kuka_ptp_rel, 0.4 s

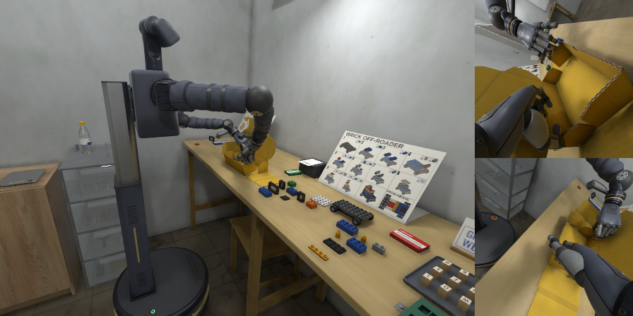R joints 92 48 -119 104 107 -42 -47, 452 -168 77, 0 -16 -99, 0 99 -16, 0, tips 64 96 80, 23 80 105, 6 83 111, -13 78 106, -31 68 91. L joints 42 36 -56 92 77 -44 -66, 568 71 67, 46 -15 -88, 3 99 -15, 22, tips 17 -21 106, 17 -73 108, 6 -44 74, -10 -40 66, -22 -39 60. Torso joints 809. Base. Camera -93 -1082 477, 44 84 -32, 89 -45 3

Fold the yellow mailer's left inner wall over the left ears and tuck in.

R: PTP_REL {A1 -3.77, A2 -4.43, A3 4.24, A4 -11.16, A5 5.14, A6 -3.56, A7 -7.38}
L: PTP_REL {A1 0.01, A2 0.00, A3 -0.01, A4 0.03, A5 -0.04, A6 0.00, A7 0.05}
L: GRIP(25.0)
